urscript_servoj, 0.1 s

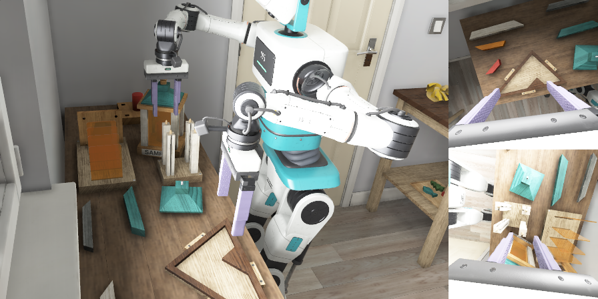R joints 99 19 -88 94 -81 95 -21, 440 -39 221, 1 -1 -100, 99 11 0, 56. L joints 48 98 -36 108 98 -97 15, 344 499 235, 6 0 -100, 2 -100 0, 128. Torso joints 381. Base. Camera 553 1229 816, -21 -84 -49, -98 20 8
servoj([1.7306, 0.3245, -1.5328, 1.6395, -1.4217, 1.6596, -0.3606]) # right
rq_move(144) # right
servoj([0.8355, 1.7080, -0.6248, 1.8887, 1.7133, -1.6877, 0.2616]) # left
rq_move(0) # left
set_torso([0.381])
set_base([0.000, 0.000, 0.0000])

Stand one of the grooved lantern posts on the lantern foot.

servoj([1.6563, 0.3293, -1.5769, 1.6723, -1.4899, 1.5866, -0.3376]) # right
servoj([0.8355, 1.7094, -0.6256, 1.8888, 1.7140, -1.6866, 0.2608]) # left
set_base([0.000, 0.000, 0.0002])
